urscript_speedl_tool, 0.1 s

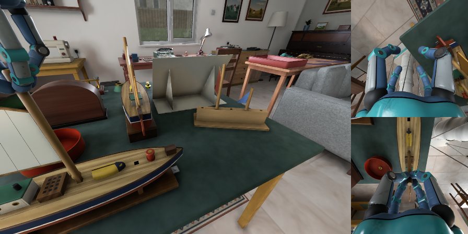R -199 49 161, -2 100 -2, -38 -3 -92, 4, tips 0 -9 122, 9 0 122, 0 9 122, -9 0 122. L -406 191 -28, 0 100 0, -54 0 84, 53, tips 0 33 123, 33 0 123, 0 -34 123, -33 0 123. Base. Head -28 32. Camera 337, 0 53 85, 100 0 0

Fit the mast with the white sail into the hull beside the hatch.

speedl(in_tool([0.002, -0.001, 0.021, 0.00, 0.00, 0.00]), a=5) # right
rq_move(255) # right
set_thumb([0.000, 0.000, 0.000]) # right
set_index([0.000, 0.000, 0.000]) # right
set_middle([0.000, 0.000, 0.000]) # right
set_ring([0.000, 0.000, 0.000]) # right
speedl(in_tool([0.000, 0.000, 0.000, 0.00, 0.00, 0.00]), a=5) # left
rq_move(147) # left
set_thumb([0.000, 0.000, 0.000]) # left
set_index([0.000, 0.000, 0.000]) # left
set_middle([0.000, 0.000, 0.000]) # left
set_ring([0.000, 0.000, 0.000]) # left
set_base([0.000, 0.000, 0.00])
set_head([0.00, 0.00])
